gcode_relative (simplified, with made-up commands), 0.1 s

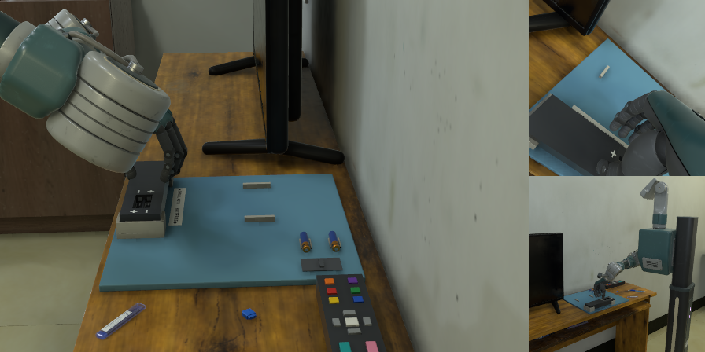R 406 23 74, 0 0 -100, 98 -20 -1, 38, tips 16 19 125, 21 73 126, 4 72 127, -13 69 122, -28 71 109. Base. Camera 252 -1047 516, 27 88 -39, 95 -30 -1

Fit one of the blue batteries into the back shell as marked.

G91 G1 X6.9 Y-7.2 Z2.0 A0.1 B-0.3 C3.4 S29.1
M100 (index) 0.0 -0.9 -0.3
